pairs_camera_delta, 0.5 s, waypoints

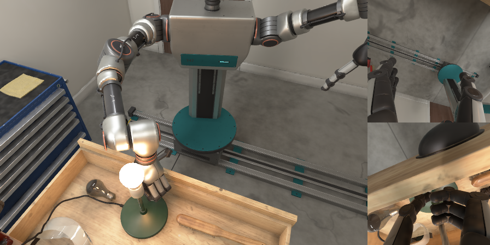R -110 221 787, -3 81 58, 77 39 -50, 0, tips 0 -1 146, 23 11 108, 0 11 108, -23 11 108. L 493 -102 722, 2 67 74, -100 -6 7, 126, tips 0 76 145, 23 -74 147, 0 -74 147, -23 -74 147. Base. Camera 785, -2 -67 -74

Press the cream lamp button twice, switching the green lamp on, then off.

R: position x=+0 y=+10 z=+11 thumb thumb_x=+0 thumb_y=+0 thumb_z=+0 index index_x=+0 index_y=+0 index_z=+0 middle middle_x=+0 middle_y=+1 middle_z=+0 ring ring_x=+0 ring_y=+0 ring_z=+0 | base forward=+0 left=+0 turn_left=+0.0
